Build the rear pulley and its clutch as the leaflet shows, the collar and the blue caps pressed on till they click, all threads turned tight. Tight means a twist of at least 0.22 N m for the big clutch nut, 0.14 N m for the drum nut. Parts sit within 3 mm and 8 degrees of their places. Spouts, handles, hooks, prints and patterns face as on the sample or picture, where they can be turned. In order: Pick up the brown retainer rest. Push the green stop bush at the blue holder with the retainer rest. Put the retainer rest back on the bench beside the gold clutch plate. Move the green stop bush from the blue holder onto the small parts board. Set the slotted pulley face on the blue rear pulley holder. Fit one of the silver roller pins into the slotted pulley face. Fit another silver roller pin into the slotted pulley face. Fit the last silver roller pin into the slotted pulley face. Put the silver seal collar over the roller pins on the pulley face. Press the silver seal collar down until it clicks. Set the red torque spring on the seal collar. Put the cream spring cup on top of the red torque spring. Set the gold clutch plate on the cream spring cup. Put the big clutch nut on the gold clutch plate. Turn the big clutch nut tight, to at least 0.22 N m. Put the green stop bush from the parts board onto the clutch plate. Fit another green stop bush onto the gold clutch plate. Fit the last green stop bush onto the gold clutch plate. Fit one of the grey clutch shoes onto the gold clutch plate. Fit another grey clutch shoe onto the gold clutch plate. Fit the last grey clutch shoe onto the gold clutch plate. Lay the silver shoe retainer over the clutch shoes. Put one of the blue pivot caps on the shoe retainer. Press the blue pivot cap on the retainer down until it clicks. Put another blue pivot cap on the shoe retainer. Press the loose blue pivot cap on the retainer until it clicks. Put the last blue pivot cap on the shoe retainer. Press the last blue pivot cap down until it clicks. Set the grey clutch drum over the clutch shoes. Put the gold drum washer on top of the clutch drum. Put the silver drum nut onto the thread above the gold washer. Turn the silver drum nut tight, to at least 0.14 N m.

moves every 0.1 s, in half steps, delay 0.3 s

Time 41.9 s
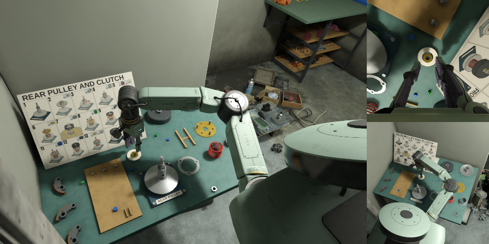C546 R464699407501600500421500561035e554642411

hold
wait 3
R500508500
R500516500
R500524500498502501500
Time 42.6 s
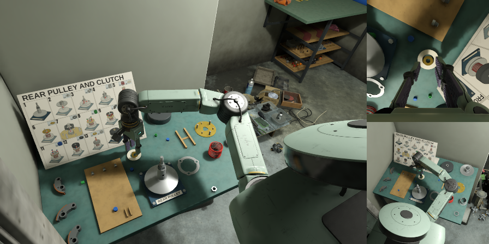C546 R464700407501600500421500561035e554643411

R500530500
R500526500
R500516500
R500508500
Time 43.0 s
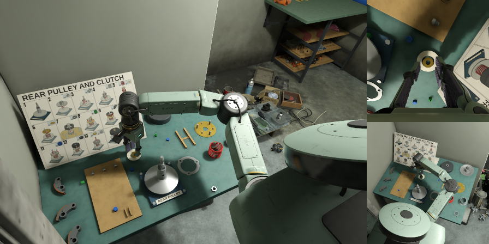C546 R464706407500600499421500562035e554646412

hold
hold
R500504500500500500490
hold
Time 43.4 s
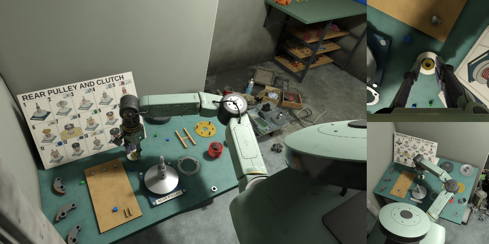C546 R464707407500600500421500562035e554647412

hold
hold
hold
hold
hold
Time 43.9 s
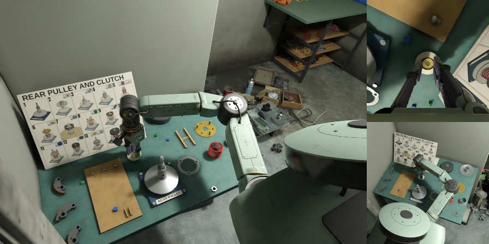C546 R464707407500600500422500562025e554646412

hold
hold
hold
R500500500
hold
hold
hold
R500500500500500500510
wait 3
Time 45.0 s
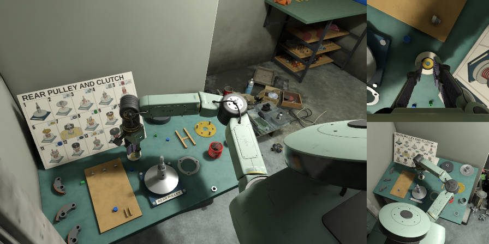C546 R464707407500600500422500562025e554646412

hold
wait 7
R506496502500496500500
R517490505500488500531
R543484515500476500500
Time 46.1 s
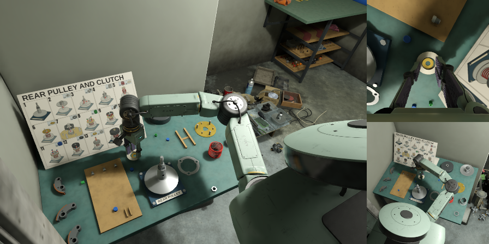C546 R464707407500600500422500562035e554646412

R568484525500462500500
R586488533500452500500
R596492536498446499500
R600496537499442498500
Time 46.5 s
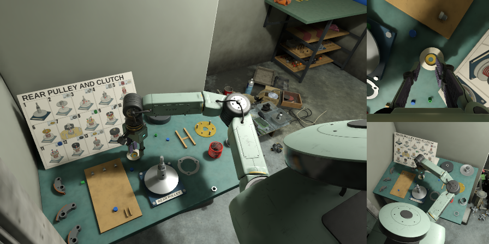C546 R470704409500600500414500551041e563646413

R602498535501440498500
R602496535500442500500
R598496534500444500500
R594496535501446498500
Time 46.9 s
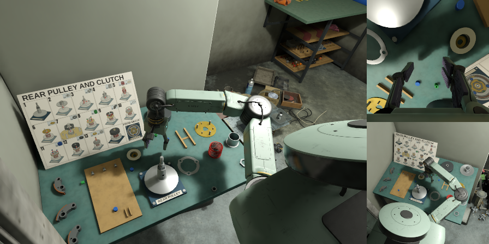C546 R492703417500600500401500511066e585649412

R584496532501450498500
R564498524499462498500
R541498515499476498500
R521500506501488498500
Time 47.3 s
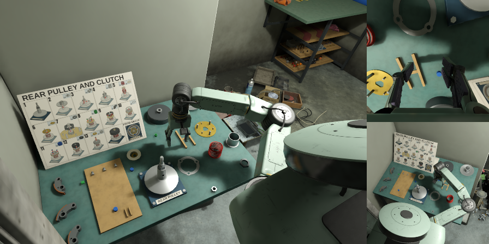C546 R513702424500600500405500469066e603653407

R506500502500496500500
hold
hold
hold
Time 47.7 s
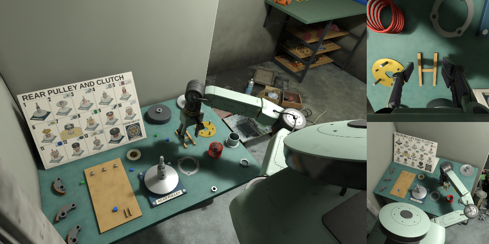C546 R521702427500600500411500454066e608654405

hold
hold
R499508502
R499518502
R498530501
